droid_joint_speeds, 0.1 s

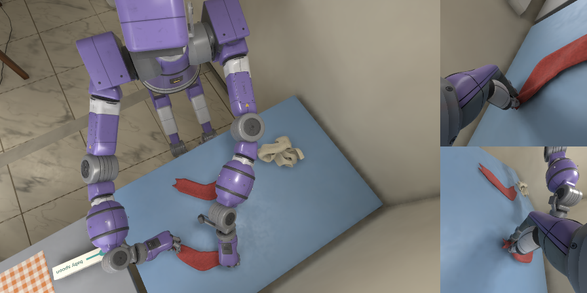R joints 79 31 -35 45 97 -84 -121, 601 -223 803, 33 26 -91, -32 94 16, 1, tips 13 37 126, 22 52 126, 4 53 127, -12 47 122. L joints 96 -2 -84 41 32 -46 37, 710 -40 803, 20 19 -96, -92 38 -12, 0, tips 13 -36 125, 20 -51 126, 4 -51 126, -12 -47 122. Torso joints 404. Base. Camera 650 -65 1785, -33 14 -93, 37 93 1

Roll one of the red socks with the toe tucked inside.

[0.43, -0.02, 0.02, -0.16, -0.05, -0.29, 0.19, 1.00, -0.005, -0.017, 0.010, 0.000, 0.000, 0.000, -0.005, 0.009, 0.006, 0.000, 0.000, 0.000, 0.31, -0.20, 0.22, -0.30, 0.31, -0.15, -0.43, 1.00, -0.003, 0.047, 0.028, 0.007, -0.018, 0.019, -0.005, -0.014, 0.011, 0.000, 0.000, 0.000, 0.001, 0.000, 0.000, 0.00]
